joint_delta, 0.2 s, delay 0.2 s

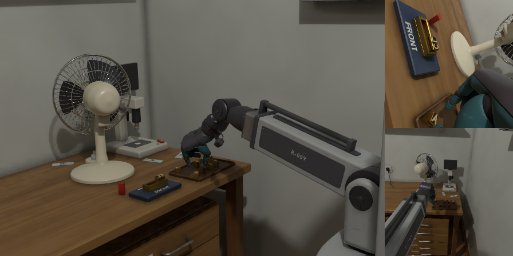R joints 10 102 23 7 -60 -46, 663 -92 56, 19 -36 -92, 89 46 0, 11, tips 15 26 121, 15 69 123, 7 36 87, -9 31 78, -19 32 70. Torso joints 397. Camera -311 1101 557, 62 -75 -24, -78 -63 -3

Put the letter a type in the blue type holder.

R513485501539508442501t500500500i500500500m500500500r500500499l500500501
